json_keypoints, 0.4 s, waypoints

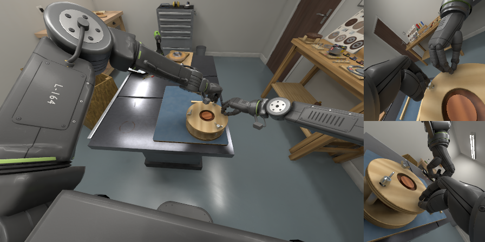R 543 -114 101, 21 36 -91, 46 79 41, 1, tips 13 35 104, 17 48 105, 3 49 105, -11 49 103, -23 51 92. L 584 -62 131, 17 -19 -97, -63 73 -26, 0, tips 17 -37 67, 15 -39 104, 5 -37 62, -8 -34 56, -19 -33 50. Base. Camera 127 13 518, 62 12 -78, 18 -98 0
{"right": {"points": [518.8, -156.7, 210.4, 538.8, -122.2, 96.8, 548.2, -105.9, 105.3], "thumb": [13.2, 35.2, 103.6], "index": [17.4, 48.3, 105.3], "middle": [3.5, 48.6, 105.3], "ring": [-10.7, 49.2, 102.6], "little": [-22.7, 50.6, 92.0]}, "left": {"points": [563.4, -39.1, 247.0, 577.5, -54.9, 128.4, 590.1, -69.6, 133.6], "thumb": [17.5, -37.1, 67.3], "index": [14.9, -39.0, 104.2], "middle": [5.2, -36.5, 62.4], "ring": [-8.2, -34.1, 55.8], "little": [-18.6, -32.6, 50.0]}, "base": [0.0, 0.0, 0.000]}

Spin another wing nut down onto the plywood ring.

{"right": {"points": [519.0, -156.7, 205.5, 534.7, -129.2, 88.2, 552.1, -99.2, 103.8], "thumb": [11.2, 17.8, 106.7], "middle": [3.5, 48.7, 104.9], "ring": [-10.8, 49.2, 102.6], "little": [-22.6, 50.5, 92.0]}, "left": {"points": [564.4, -38.1, 245.5, 578.4, -53.9, 126.9, 591.0, -68.6, 132.0], "thumb": [17.5, -37.2, 67.2], "index": [14.4, -39.5, 104.7], "middle": [4.7, -36.4, 62.0], "ring": [-8.2, -34.0, 56.1], "little": [-18.5, -32.6, 50.3]}, "base": [0.2, 0.0, 0.000]}
